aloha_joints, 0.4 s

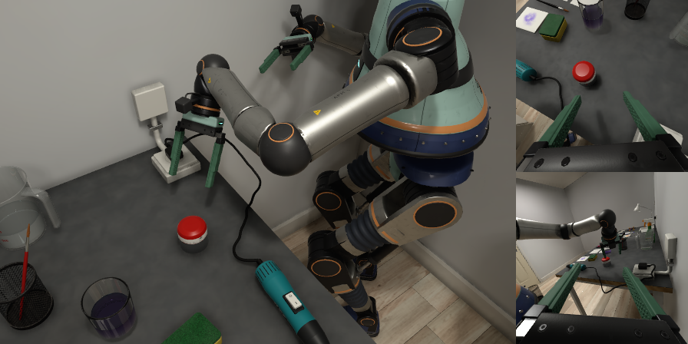R joints -4 29 -17 133 -94 48 -28, 337 -9 213, 29 96 -7, 90 -29 -34, 80. L joints 68 42 -76 99 47 -112 -54, 479 312 109, 14 53 -84, 97 -24 1, 80. Torso joints 301. Camera 220 931 721, 13 -72 -68, -98 -18 0
[1.194, 0.733, -1.326, 1.731, 0.827, -1.954, -0.948, 1.00, -0.067, 0.505, -0.289, 2.323, -1.640, 0.840, -0.496, 1.00, 0.301]

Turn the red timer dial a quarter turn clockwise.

[1.260, 0.901, -1.398, 1.726, 0.995, -1.890, -0.847, 1.00, -0.067, 0.505, -0.288, 2.323, -1.640, 0.840, -0.496, 1.00, 0.301]
